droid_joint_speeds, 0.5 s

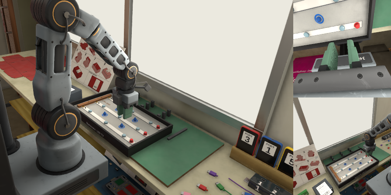R joints -3 -1 139 0 42 2, 345 13 153, 0 0 -100, 0 -100 0, 24. Torso joints 538. Base. Camera -227 -667 698, 63 62 -47, 72 -69 6

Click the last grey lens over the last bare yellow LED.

done
